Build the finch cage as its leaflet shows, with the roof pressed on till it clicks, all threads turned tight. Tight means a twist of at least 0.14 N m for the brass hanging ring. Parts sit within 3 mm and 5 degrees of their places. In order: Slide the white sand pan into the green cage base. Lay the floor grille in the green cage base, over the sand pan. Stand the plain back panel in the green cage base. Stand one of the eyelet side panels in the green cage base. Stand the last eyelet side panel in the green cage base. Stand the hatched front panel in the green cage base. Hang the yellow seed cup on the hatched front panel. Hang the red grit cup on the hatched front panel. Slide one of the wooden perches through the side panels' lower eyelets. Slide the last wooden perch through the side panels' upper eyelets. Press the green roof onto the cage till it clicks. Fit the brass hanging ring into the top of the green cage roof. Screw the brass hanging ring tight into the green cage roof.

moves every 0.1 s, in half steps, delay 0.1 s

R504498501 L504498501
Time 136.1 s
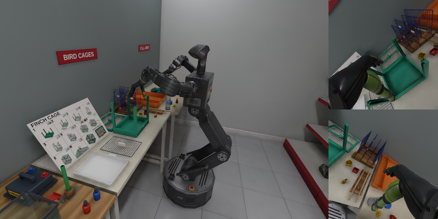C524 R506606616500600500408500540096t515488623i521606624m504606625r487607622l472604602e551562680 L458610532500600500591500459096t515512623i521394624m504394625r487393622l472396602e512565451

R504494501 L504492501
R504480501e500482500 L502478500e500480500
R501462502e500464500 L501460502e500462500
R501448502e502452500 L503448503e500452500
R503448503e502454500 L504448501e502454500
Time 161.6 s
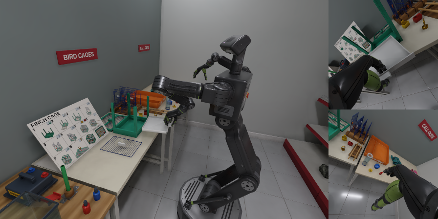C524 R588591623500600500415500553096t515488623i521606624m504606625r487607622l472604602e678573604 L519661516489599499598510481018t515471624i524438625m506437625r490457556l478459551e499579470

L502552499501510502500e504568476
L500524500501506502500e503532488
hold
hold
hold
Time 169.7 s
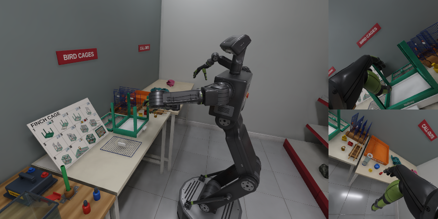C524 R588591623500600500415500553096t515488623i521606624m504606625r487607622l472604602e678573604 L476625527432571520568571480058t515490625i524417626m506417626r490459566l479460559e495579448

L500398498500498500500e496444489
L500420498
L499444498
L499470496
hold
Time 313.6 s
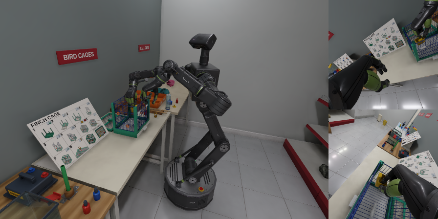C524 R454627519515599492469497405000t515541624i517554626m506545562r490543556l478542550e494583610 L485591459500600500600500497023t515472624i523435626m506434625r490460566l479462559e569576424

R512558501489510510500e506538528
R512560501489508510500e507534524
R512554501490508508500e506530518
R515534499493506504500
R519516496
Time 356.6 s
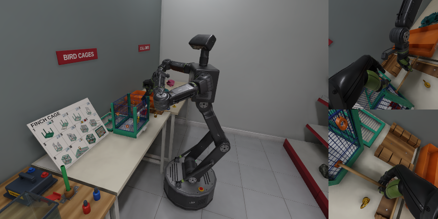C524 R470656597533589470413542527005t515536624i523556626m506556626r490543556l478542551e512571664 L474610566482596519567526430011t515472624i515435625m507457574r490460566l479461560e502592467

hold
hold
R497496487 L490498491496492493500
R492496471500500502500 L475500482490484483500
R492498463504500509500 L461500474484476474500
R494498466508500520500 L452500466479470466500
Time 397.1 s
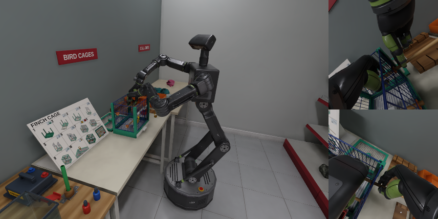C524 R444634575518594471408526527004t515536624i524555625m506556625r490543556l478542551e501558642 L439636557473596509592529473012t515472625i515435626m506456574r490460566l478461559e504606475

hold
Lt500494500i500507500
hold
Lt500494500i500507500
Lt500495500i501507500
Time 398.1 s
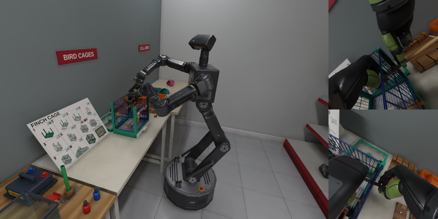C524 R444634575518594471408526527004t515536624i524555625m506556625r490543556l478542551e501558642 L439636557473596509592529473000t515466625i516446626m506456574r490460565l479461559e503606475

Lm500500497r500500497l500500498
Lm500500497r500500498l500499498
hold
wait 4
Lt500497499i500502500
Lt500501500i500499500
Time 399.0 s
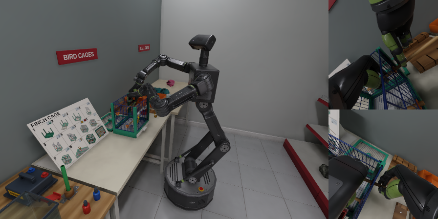C524 R444634575518594471408526527004t515536624i524555625m506556625r490543556l478542551e501558642 L439636557473596509592529473000t515467625i516446626m506456569r490459562l478460556e503606475

Lt500502500i500498501
Lt500504500i500495501
Lt500509499i498486499m500500501r500500501l500500501
Lt500505499m500500503r500500502
Lt500501500i499493499l500500502
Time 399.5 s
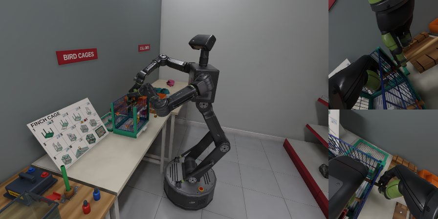C524 R444634575518594471408526527004t515536624i524555625m506556625r490543556l478542551e501558642 L439636557473596509592529473013t515474625i515436626m506456571r490459563l478460557e504606475

Lt500498500m500500502r500500502
Li500501500m500500502r500500502
Ll500501501
hold
Rt503514495m499493497
Ll501500501
L502490500
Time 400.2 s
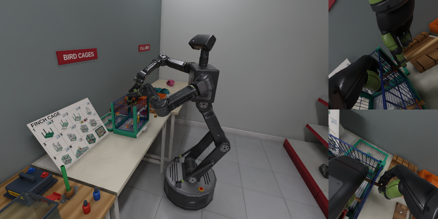C524 R444634575518594471408526527004t515536624i524555625m506556625r490543556l478542551e501558642 L439636557473596509592529473012t515472625i515434626m506456574r490459566l478461559e504606475

L502474500
L502464500
L502464500
L502472500
hold
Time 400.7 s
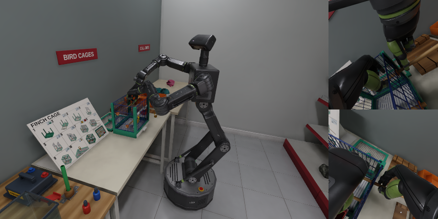C524 R444634575518594471408526527004t515536624i524555625m506556625r490543556l478542551e501558642 L439629557473596509592529473012t515472625i515434626m506456574r490459566l479461560e502603475

hold
hold
hold
hold
L502512499
L502528500
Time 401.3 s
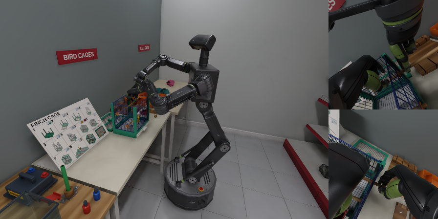C524 R444634575518594471408526527004t515536624i524555625m506556625r490543556l478542551e501558642 L439629557473596509592529473012t515472625i515434626m506456574r490459566l479461560e502603475

L502534500
L504530501
L502518499
hold
L502498500
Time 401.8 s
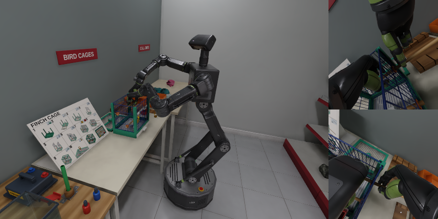C524 R444634575518594471408526527004t515536624i524555625m506556625r490543556l478542551e501558642 L439636557473596509592529473012t515472625i515434626m506456574r490459566l479461560e504607475

Lt500494500i500506500
hold
Lt500494500i501506500
Lt500495500i501507500
Lt500495500i501506500
Lt500495500i501507500
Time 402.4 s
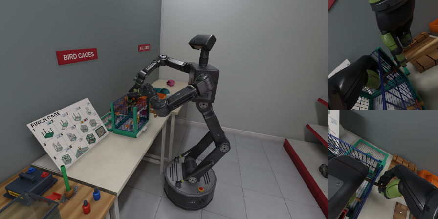C524 R444634575518594471408526527004t515536624i524555625m506556625r490543556l478542551e501558642 L439636557473596509592529473000t515465625i516442626m506456574r490459566l479461560e504607475

Lt500497499i500504499
Lt500496498i500506498m500500498r500500498l500500498
Li501505498m500500497r500500497
Rt501514495m500493497 Lm500500497l500500497
Lm500500498r500500498
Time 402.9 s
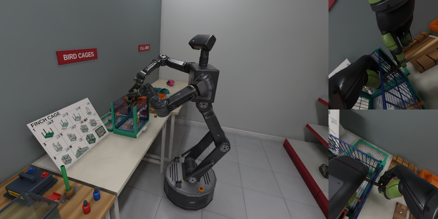C524 R444634575518594471408526527004t515536624i524555625m506556625r490543556l478542551e501558642 L439636557473596509592529473000t515464624i516444626m506456572r490459564l479461558e504607475

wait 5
Lt500498500i500502500
Lt500499500i500501500
Lt500502500i500498500
Lt500504500i500496500
Lt500507500i499491499m500500501r500500501l500500501
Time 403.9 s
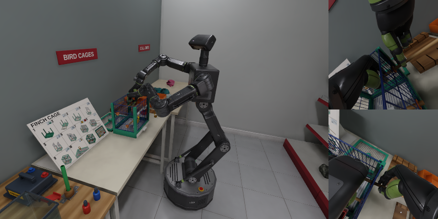C524 R444634575518594471408526527004t515536624i524555625m506557625r490543556l478542551e501558642 L439636557473596509592529473000t515464624i516444626m506456570r490460563l479461557e504607475

Lt500506500i499493499m500500502r500500502l500500502
Lt500502500m500500502
Lm500500502r500500502
Lm500500502l500500501
Lr500500501
Lr500500501
Ll501500501
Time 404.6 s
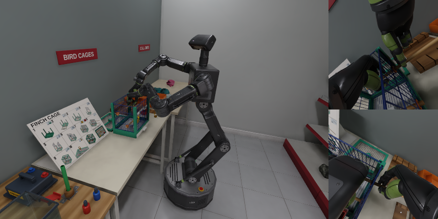C524 R444634575518594471408526527004t515536624i524555625m506556625r490543556l478542551e501558642 L439636557473596509592529473008t515469624i516436625m506456574r490460566l479461560e504607475

hold
L502496499
L504492499e499492498
Le496490499
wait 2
Rt503514495m500492496 L502496500
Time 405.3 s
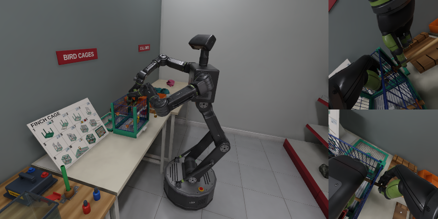C524 R444634575518594471408526527004t515536624i524555625m506556625r490543556l478542551e501558642 L440635557473596509592529473008t515469624i516436625m506456574r490460566l479461560e503605475

Lt500495500i500503500
hold
Lt500495500i500504500
Lt500495500i500504500
Li500504500
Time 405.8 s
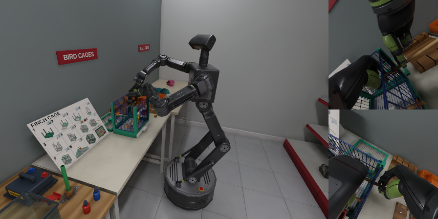C524 R444634575518594471408526527004t516536624i524555625m507556625r490543556l478542551e501558642 L440635557473596509592529473001t515464625i516440625m506456574r490460566l479461560e503605475

Lt500501500i500504500
Lt500497499i500502499l500500499
Lt501495498i501503499m500500498r500500498l500500498
Lt501493498m500500497r500500497l500500497
Lm500500497r500500497
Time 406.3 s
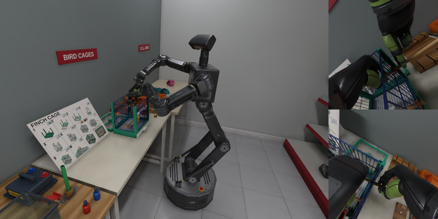C524 R444634575518594471408526527004t516536624i524555625m507556625r490543556l478542551e501558642 L440635557473596509592529473000t515463624i516441625m506456572r490460564l479461558e503605475

Lt500495499i500504499m500500497r500499498l500500498
Lt500496499r500499498
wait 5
Rt501507498i499497499m499496498 Lt501492498i501506498m500500499r500500499l500499499
Rt500501500i500499500m500499500 Li501507498m500500497r500499498l500499498
Rt500498500i500502500m500502500 Lr500500497
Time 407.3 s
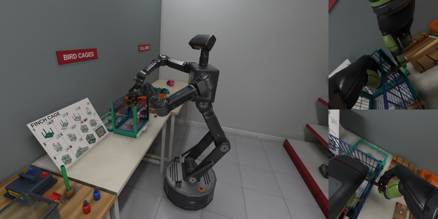C524 R444634575518594471408526527005t516536624i524555625m507556625r490543556l478542551e501558642 L440635557473596509592529473000t515463624i516442625m507456569r490459561l478460555e503605475

Rt500496500i500504500m500505500 Lm500500497r500499497l500499498
Rt500493500i500510500m500509500r500499502l500499501 Lm500500498
Rt500493500r500497503l501497503
Rt500497500i500505500r500498506l500499504
Rm499501500r500499504l500499503
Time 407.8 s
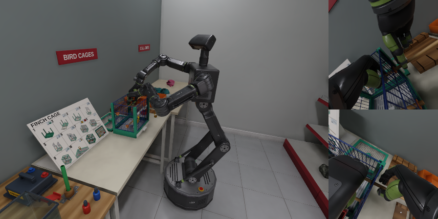C524 R443634575518594471408526527022t515528624i524565625m507565625r490540558l478540553e501558642 L439635557473596509592529473000t515462625i516442625m507456566r490458558l478459553e503605475

Rr500500503l501499506
Rr500500502
Rr500500502
Rr500500502
Rr500500502
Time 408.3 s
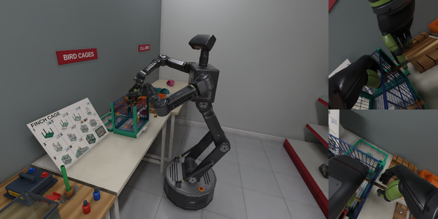C524 R444634575518594471408526527022t515528624i524565625m506565625r490540564l479539559e501558642 L440635557473596509592529473000t515462625i516442625m507456565r490458558l478459553e503605475

R503488505r500500502
R506468512r500500502
R509450525 L499498487
R515444541 L493496468498498501500
R516450545 L487498450495498503500
R514464536 L483498441493498503500
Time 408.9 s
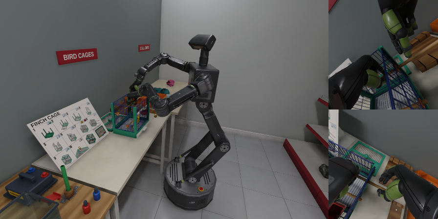C524 R445624581518594471407526527022t515528624i524565625m506565625r490540566l479539559e506553650 L438635552472596508592529473000t515462625i516442625m507456565r490458558l478459553e505605471

R509478523 L482498436494498501500
R506490510 L482498436494498501500
L485500441496498501500
R502498500 L487498450495498503500e513486472
L492498463
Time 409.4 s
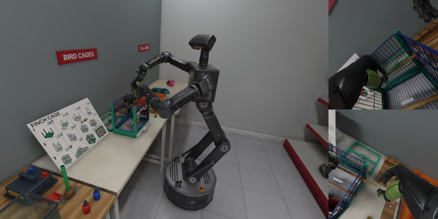C524 R447621586518594471407526527022t515528624i524565625m506565625r490540566l479539559e508552653 L433635536471596502592529473000t515462625i516442625m507456565r490458558l478459553e509602461

R502498500 L497496485
hold
hold
hold
hold
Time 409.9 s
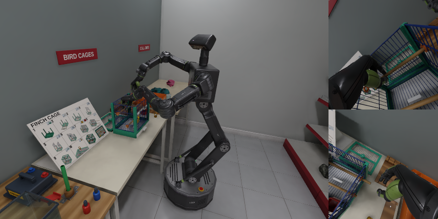C524 R447621586518594471408526527022t515528624i524565625m506565625r490540566l479539559e507552653 L432635533470595501592529473000t515462625i516442625m507456565r490458558l478459553e510601460

L500496492
L495496485
L493496478
L493498476
L495498476
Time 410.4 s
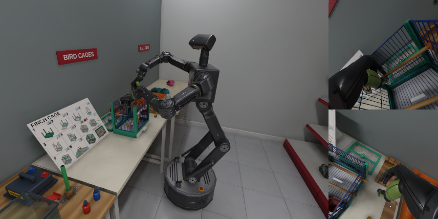C524 R447621586518594471407526527022t515528624i524565625m506565625r490540566l479539559e507552653 L431635529470595501592529473000t516463625i516442625m507456565r490458558l478459553e511600458

L495498476
L497498485
hold
L502498500
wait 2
Lt500496499i501504499
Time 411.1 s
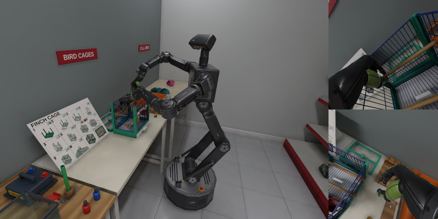C524 R447621586518594471407526527022t515528624i524565625m506565625r490540566l479539559e507552653 L430635525470595501592529473000t516463625i516442625m507456565r490458558l478459553e512600456

Lt501500500i500501500
Lt500502500i500498500
Lt500504500i499496500
Lt499508500i499493500m500500502r500500502l500500501
Lm500502504
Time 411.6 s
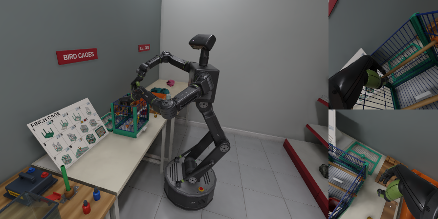C524 R447621585518594471408526527022t515528624i524565625m506565625r490540566l479539559e507552653 L430635525470595501592529473005t516467625i515438626m507456566r490458558l478459553e512600456

Lt500504500i500498500m500502504r500503504l501503503
Lm500502504r500502504l501502504
Lm500500502l500501502
Lm500500502r500500502l500500502
Lm500500502r500500502l500500502
Lm499500502
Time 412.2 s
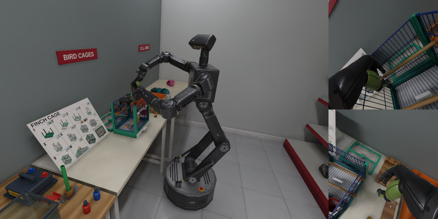C524 R447621586518594471407526527022t515528624i524565625m506565625r490540566l479539559e507552653 L430635525470595501592529473009t515471625i515435626m507458572r491460565l478461558e512600456

Lm499499502r500500502l500500502
hold
Lm500499501
R502482500 L506486501m500499501
R502456500e505480497 L512466501
R502440500e509472498 L516444504
R504442501e507476496 L516426510
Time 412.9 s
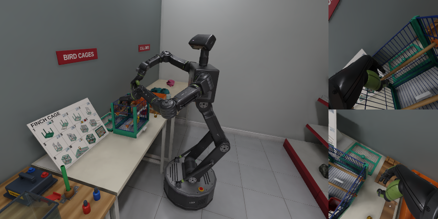C524 R447615586518594471407526527022t515528624i524565625m506565625r490540566l479539559e509548653 L431630526470595501592529473010t515471625i515436626m506457574r491460566l478461560e512597455

R502458500 L517418514
R501478502 L516414520
L512424517e481462510
L509442514
L506462508
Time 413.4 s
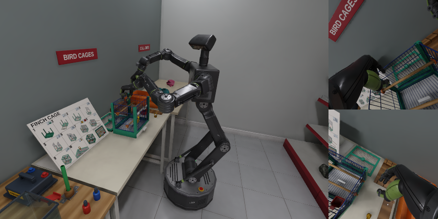C524 R447608586518594471407526527022t515528624i524565625m506565625r490540566l479539559e510546653 L435610529470595501592529473010t515471625i515436626m506457574r491460566l478461560e508588457

hold
hold
hold
L502498500
hold
B503502504
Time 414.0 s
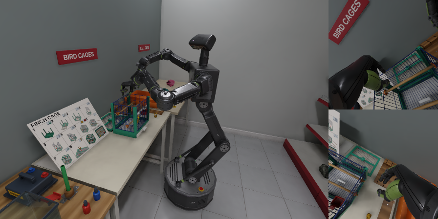C524 R447608586518594471407526527022t515528624i524565625m506565625r490540566l479539559e510546653 L435607530470595501592529473010t515471625i515436626m506457574r491460566l478461560e507587457

B511509514
B523518528
R494502490 B534527540
B541533549
B543535553
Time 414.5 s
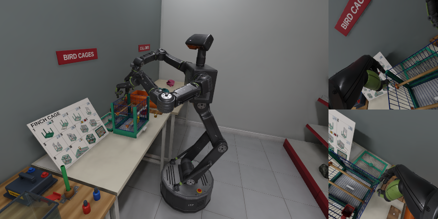C524 R431608560521594473405526517022t515528624i524565625m506565625r490540566l479539559e486546633 L426607504470595497594529483010t515471625i515436626m506457574r491460566l478461560e506588439

L502500499500500500500 B541534551
B535529544
L514488509 B526521533
B515512519
hold
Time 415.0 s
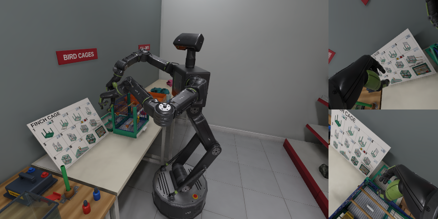C524 R416608523525594477404526503022t515528624i524565625m506565625r490540566l479539559e460545606 L419608466471595494596529497010t515471625i515436626m506457574r491460566l478461560e507587416

hold
hold
hold
hold
hold
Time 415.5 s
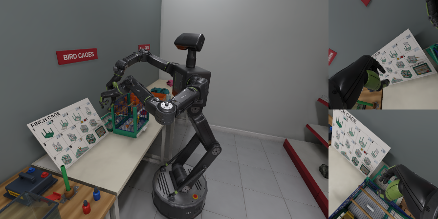C524 R416608525525594476404526503022t515528624i524565625m506565625r490540566l479539559e460546606 L419607469471595493596529497010t515471625i515436626m506457574r491460566l478461560e507587416

hold
hold
hold
hold
R491488514501488502500t500498500i500502500m500502500 L520494484500498498500
